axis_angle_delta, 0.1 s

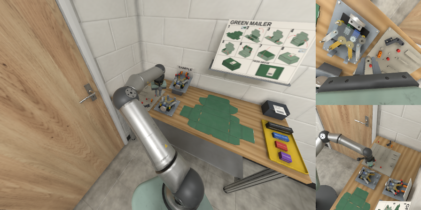R 641 -122 97, 15 -2 -99, 18 98 1, 19. Base. Head -21 44. Camera 9 121 626, 67 -26 -69, -36 -93 0

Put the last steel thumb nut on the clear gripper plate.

position: -5.1 -2.4 0.2; rotation: -0.44 0.90 -0.02 0.5; gripper: 0.0
head: 0.1 -0.1
